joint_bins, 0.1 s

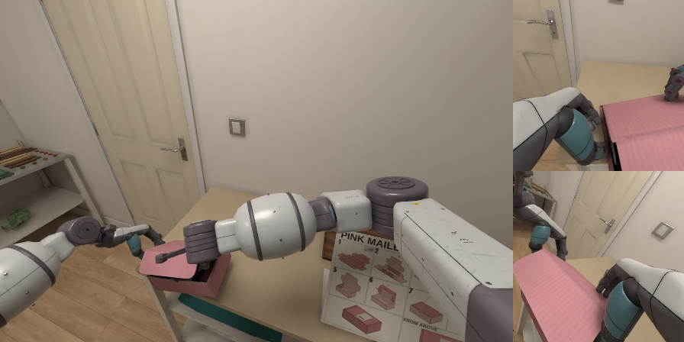R joints 88 24 -99 113 28 -80 93, 618 107 956, 11 3 -99, 99 11 11, 68, tips 14 10 152, 29 98 154, 6 97 154. L joints 48 54 -44 89 87 -55 14, 683 290 888, -27 -49 -83, -96 23 18, 37, tips 21 -31 153, 27 -92 155, 6 -85 154. Torso joints 541. Base. Camera 150 -13 1543, 85 -11 -52, -13 -99 0

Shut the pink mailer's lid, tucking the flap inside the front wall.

128 128 128 128 128 128 128 112 128 128 128 128 128 128 128 128 128 128 128 128 128 128 128 128 48 128 128 128 128 129 128 128 128 128 128 128 128 128
